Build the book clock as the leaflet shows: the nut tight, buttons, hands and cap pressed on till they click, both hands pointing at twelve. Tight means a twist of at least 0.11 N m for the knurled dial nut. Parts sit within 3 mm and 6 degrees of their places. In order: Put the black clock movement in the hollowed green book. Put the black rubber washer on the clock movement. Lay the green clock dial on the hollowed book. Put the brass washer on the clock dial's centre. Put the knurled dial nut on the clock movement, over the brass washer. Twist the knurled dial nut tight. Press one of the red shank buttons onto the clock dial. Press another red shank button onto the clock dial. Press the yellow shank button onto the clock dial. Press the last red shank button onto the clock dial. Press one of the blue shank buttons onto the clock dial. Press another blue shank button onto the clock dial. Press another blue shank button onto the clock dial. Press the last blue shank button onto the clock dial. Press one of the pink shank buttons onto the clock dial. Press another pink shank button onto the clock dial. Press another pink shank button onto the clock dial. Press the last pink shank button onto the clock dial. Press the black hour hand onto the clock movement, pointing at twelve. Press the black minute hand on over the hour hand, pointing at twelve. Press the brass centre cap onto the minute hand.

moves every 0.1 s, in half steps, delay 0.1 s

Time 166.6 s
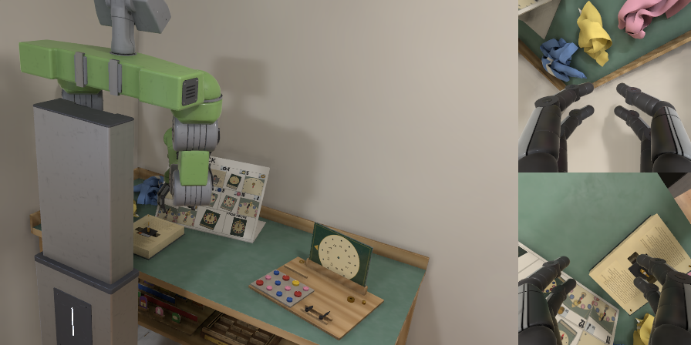C522 R450719686507599484408500461086t518446647i518548647m482548647r482452647e460664620 L353681736508595530411520458030t518523647i518477647m482477647r482523647e370658653

R608472506503490501500t500508500i500489500m500488500r500512500
R610472502504490500500t500509500i500488500m500488500r500512500
R611474499504490500500t500509500i500488500m500488500r500512500e537488499 Le501502502
R609476496503490501500t500509500i500488500m500488500r500512500
R610478490503490501500t500511500i500494500m500494500r500506500
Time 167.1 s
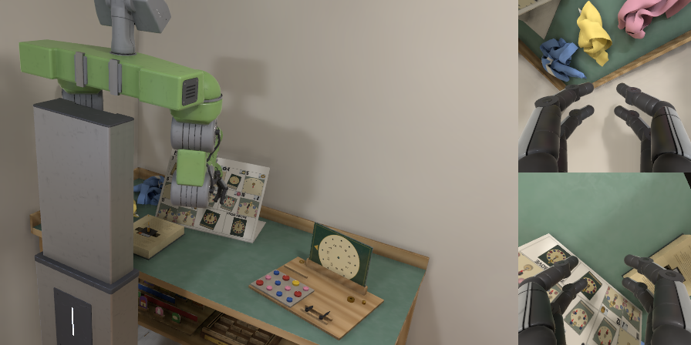C522 R479712688506599488412500453055t518460647i518531647m482530647r482470647e471662619 L352681736508595530411520458030t518523647i518477647m482477647r482523647e370658653

R609478488504490500500t500512500i500494500m500495500r500506500
R609478484504490500500t500512500
R611478479503492501500t500507498i500487496m500487496r500513496
R610480474503492501500t500502500i500498500m500499500r500501500
R608480471503490501500t500502500
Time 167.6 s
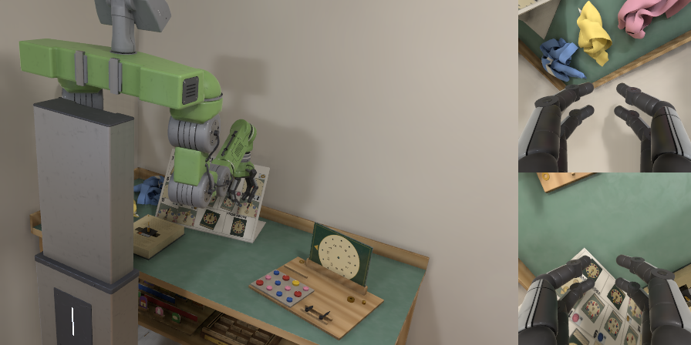C522 R508706684505599491416499445027t518476646i518519645m482518645r482482645e481661618 L352681736508595530411520458030t518523647i518477647m482477647r482523647e370658653

R605482465503490501500
R605482461504490500500
R603484458504490500500i500501500r500499500
R602484456503490501500
R601486451503490501500
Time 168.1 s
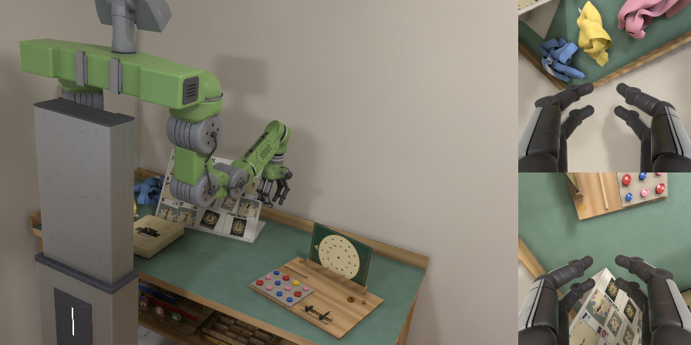C522 R533702676504600495421500438029t518477646i518522647m482522647r482478647e491661617 L352681736508595530411520458030t518523647i518477647m482477647r482523647e370658653

R599488448503490501500
R598488442503490501500
R594490439503490501500
R592492436503492501500
R591494434503492501500
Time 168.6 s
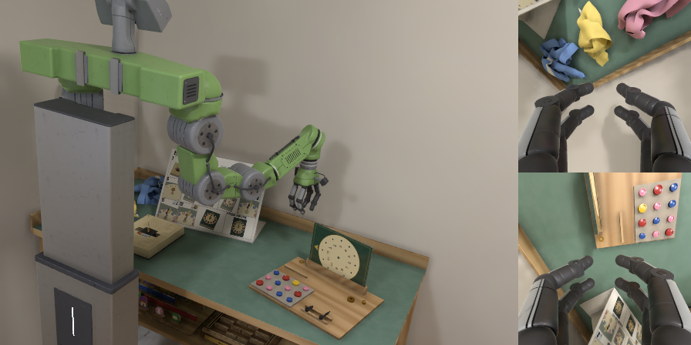C522 R562700661502600497428499431029t518477646i518523647m482522647r482477647e507659613 L353681736508595530411520458030t518523647i518477647m482477647r482523647e370658653

R589498431503490501500
R583502432503490501500
R575508434503492501500
R560514444502494499500
R541522459
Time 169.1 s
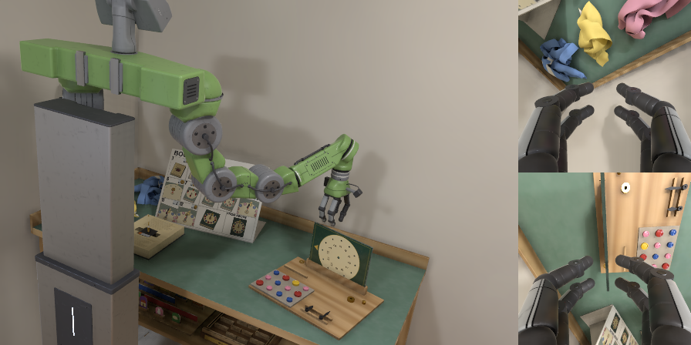C522 R584701643499600500434499425029t518477646i518523647m482522647r482477647e520657607 L353681736507595530411520458030t518523647i518477647m482477647r482523647e370658653

R521520476499498498500
hold
hold
hold
R497498499
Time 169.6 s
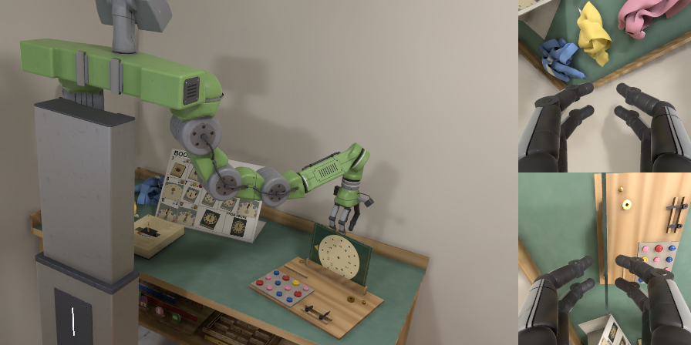C522 R589704639500600500435500424029t518477646i518523647m482522647r482477647e521658606 L353681736507595530411520458030t518523647i518477647m482477647r482523647e370658653

hold
hold
L500498496
R497498499
hold
hold
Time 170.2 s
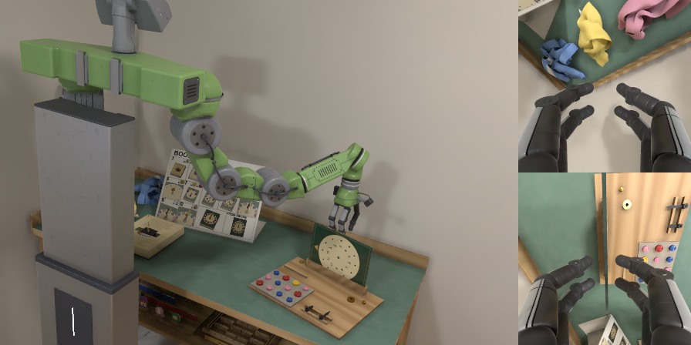C522 R589704639500600500435500424029t518477646i518523647m482522647r482477647e521658606 L353681735507595530411520458030t518523647i518477647m482477647r482523647e370658652

hold
R496516498
R496532498503500501500
R498536497
R498528497
R498516497
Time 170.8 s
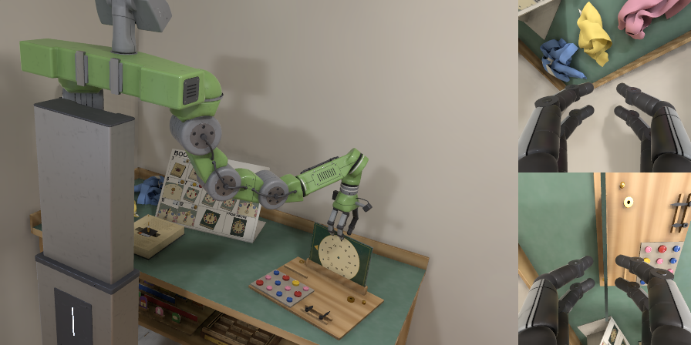C522 R588710639499600501435500424029t518477646i518523647m482522647r482477647e520661605 L353681735507595530411520458030t518523647i518477647m482477647r482523647e370658652

hold
hold
hold
Rt500502500i500497500m500497500r500503500
Rt500504500i500495500m500494500r500505500
Rt500504500i500495500r500505500
